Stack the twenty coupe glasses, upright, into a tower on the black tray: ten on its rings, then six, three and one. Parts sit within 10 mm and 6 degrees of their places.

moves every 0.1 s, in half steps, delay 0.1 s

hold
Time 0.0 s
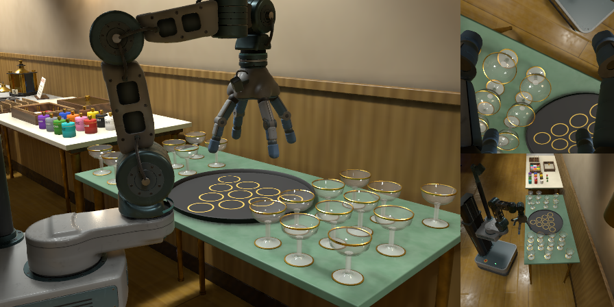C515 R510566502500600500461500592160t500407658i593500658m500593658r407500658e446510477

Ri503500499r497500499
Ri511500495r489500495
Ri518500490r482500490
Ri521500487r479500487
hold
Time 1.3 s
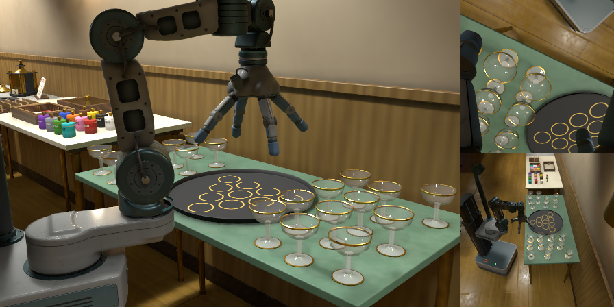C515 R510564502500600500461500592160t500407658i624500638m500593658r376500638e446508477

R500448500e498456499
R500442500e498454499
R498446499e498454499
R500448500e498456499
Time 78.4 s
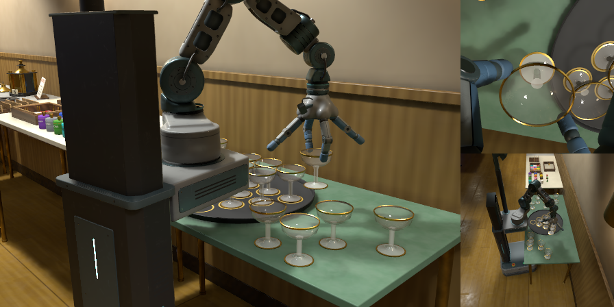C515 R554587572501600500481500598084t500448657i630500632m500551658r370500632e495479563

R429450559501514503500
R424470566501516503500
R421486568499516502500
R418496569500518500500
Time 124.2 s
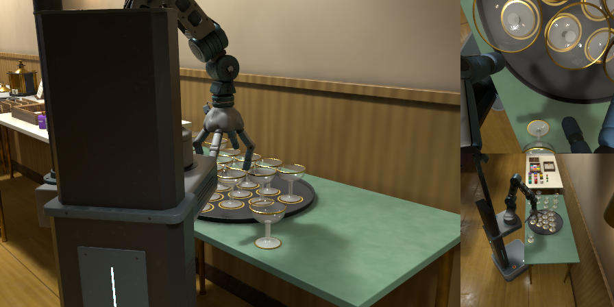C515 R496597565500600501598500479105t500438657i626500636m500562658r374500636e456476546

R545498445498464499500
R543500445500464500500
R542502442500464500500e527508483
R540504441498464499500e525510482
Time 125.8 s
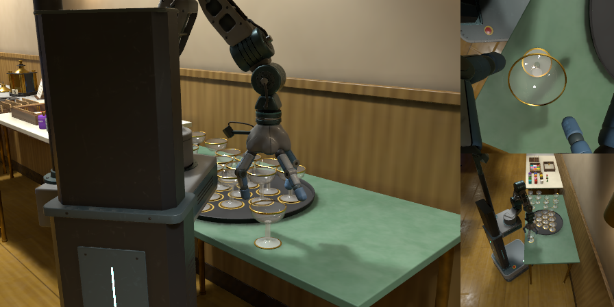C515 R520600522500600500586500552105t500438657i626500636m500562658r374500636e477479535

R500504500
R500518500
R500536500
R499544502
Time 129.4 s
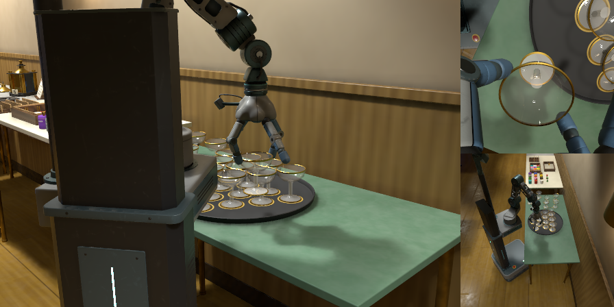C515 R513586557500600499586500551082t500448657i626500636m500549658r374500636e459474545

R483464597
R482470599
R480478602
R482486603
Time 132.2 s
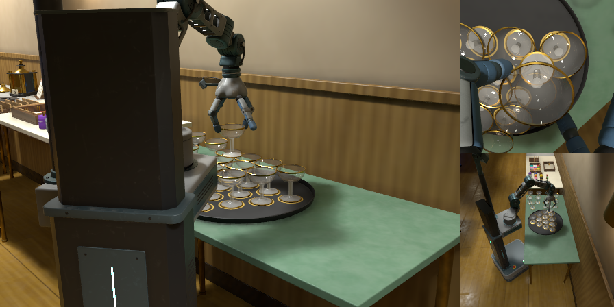C515 R499586637500600500586500552082t500448657i626500636m500549658r374500636e466490581

hold
R500500500
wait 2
Rt500487500m500508500
hold
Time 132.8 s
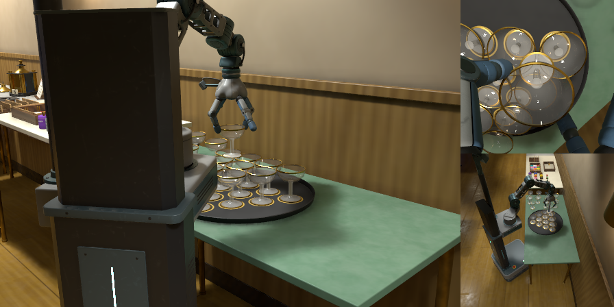C515 R499586637500600500586500552085t500446657i626500636m500550658r374500636e466490581

Rt500487500m500508500
Rt500495500m500508500
Rt500501500m500507500
Rt500503500m500505500
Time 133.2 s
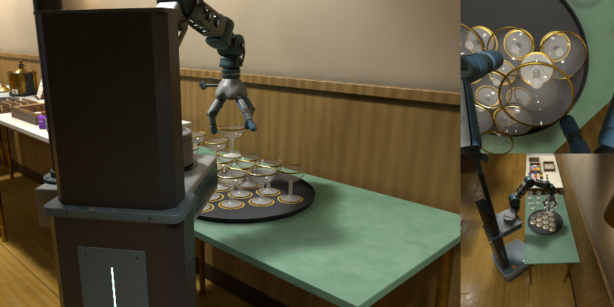C515 R499586637500600500586500552106t500435658i626500636m500560658r374500636e466490581

Rt500503500m500502500
hold
hold
R500488500
R498474499
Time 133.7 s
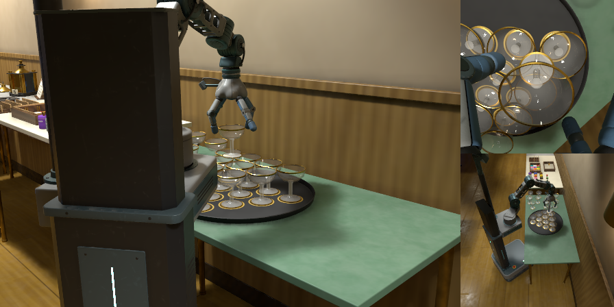C515 R499586637500600500586500552105t500437658i626500636m500562658r374500636e466490580

R487454499
R472444499
R442452499500496500500
R415470496500492500500
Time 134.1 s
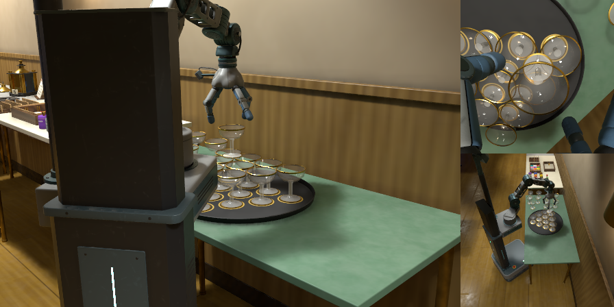C515 R493576637500600500585500552105t500438658i626500636m500562658r374500636e461486577

R396482495500488500500
R391488495498486499500
R391492495497484501500
R389496494499484502500e441496479
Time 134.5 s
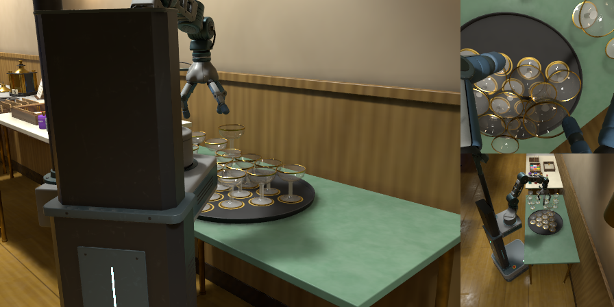C515 R470573636500600500580500561105t500438658i626500636m500562658r374500636e448482572

R389496494500484500500
R389498494500484500500
R391502495499484502500
R391504495499484502500
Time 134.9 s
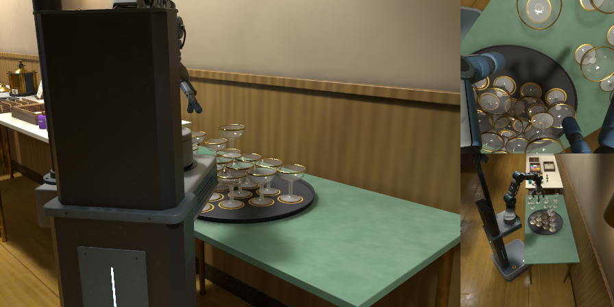C515 R447572635500600500572500569105t500438658i626500636m500562658r374500636e437482568

R391504495500484500500
R390508497500482500500
R390512497500482500500
R393514496500484500500
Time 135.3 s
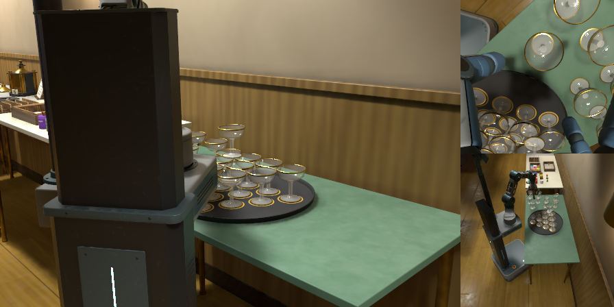C515 R424574634501600500563500578105t500438658i626500636m500562658r374500636e427482567

R400514494501488503500
R411512495501492503500
R434510496
R460508498500498500500
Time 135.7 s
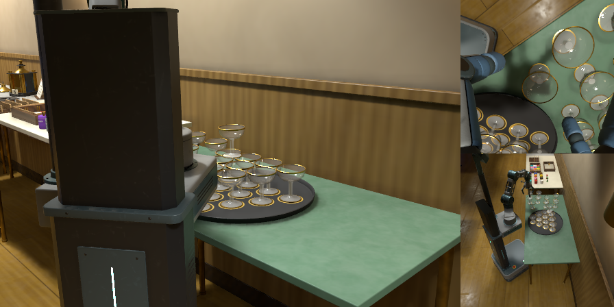C515 R405577633500600500558500582105t500438658i626500636m500562658r374500636e419485567

R483504499
R496500500
hold
hold
R510506502
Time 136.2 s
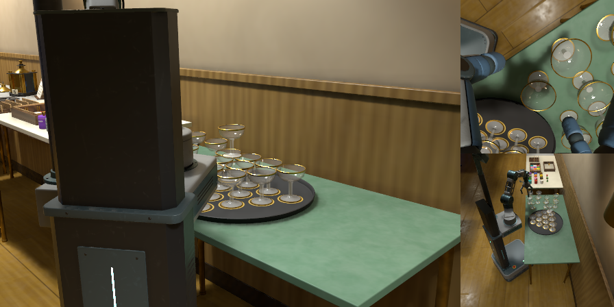C515 R402577633500600500557500582105t500438658i626500636m500562658r374500636e418485568

R520516504
R534532506500504500500
R548546510500506500500e514514519
R560560513500506500500e519520528
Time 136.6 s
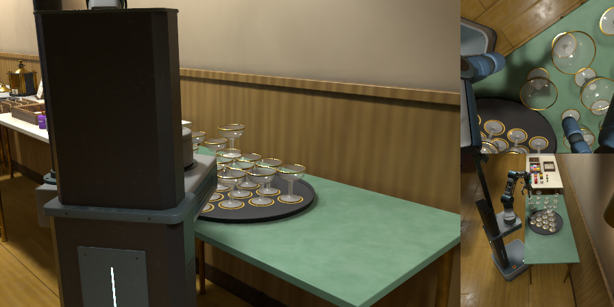C515 R409584634500600500559500581105t500438658i626500636m500562658r374500636e420487570

R564566514500506500500e523522532
R560566513500506500500
R552558511500506500500
R536542507
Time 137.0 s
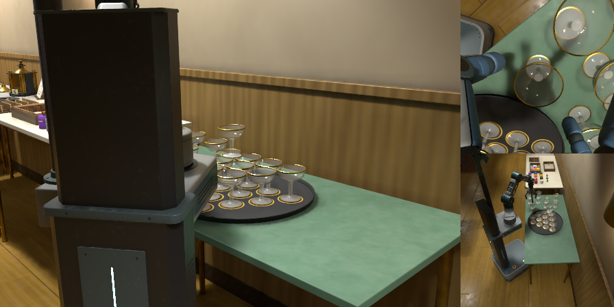C515 R421597637500600499562501578105t500438658i626500636m500562658r374500636e425492577

R522524505
R510510502
hold
hold
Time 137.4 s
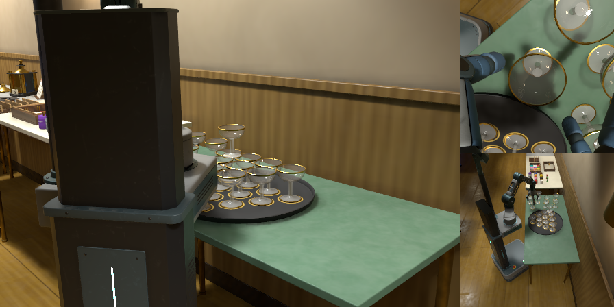C515 R424600637500600499563500578105t500438658i626500636m500562658r374500636e427493579

hold
R498518499
R500538500
R500546500
R500542500502500501500
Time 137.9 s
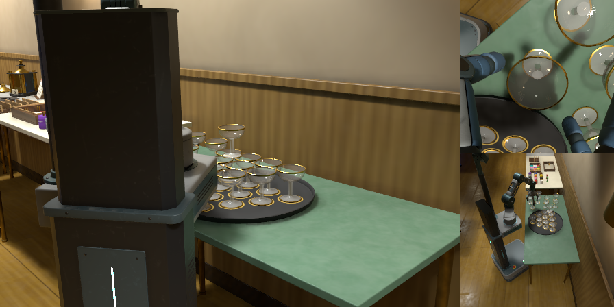C515 R424606637500600499563500578105t500438658i626500636m500562658r374500636e427496582

R501532498
R501520498
R500510500
hold
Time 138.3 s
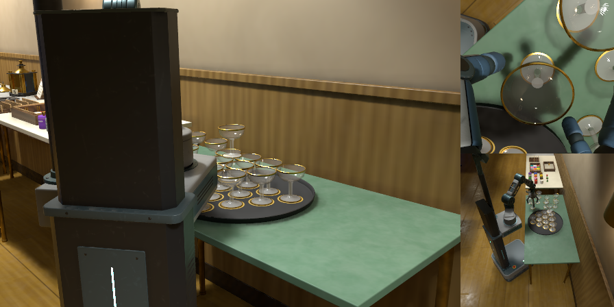C515 R424612637500600500563500578105t500438658i626500636m500562658r374500636e427498584

hold
hold
Rt500511500m500492500
hold
Rm500492500
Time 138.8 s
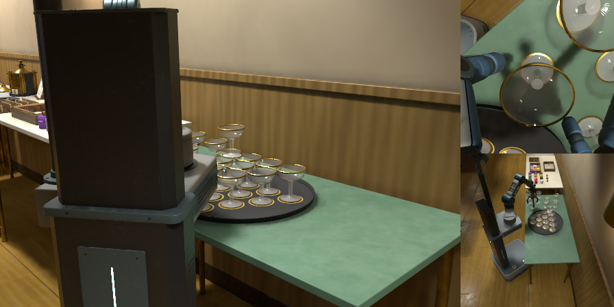C515 R424612637500600500563500578096t500443658i626500636m500559658r374500636e427498584

Rm500492500
Rm500493500
Rt500502499m500492499
Rt500503499m500492499
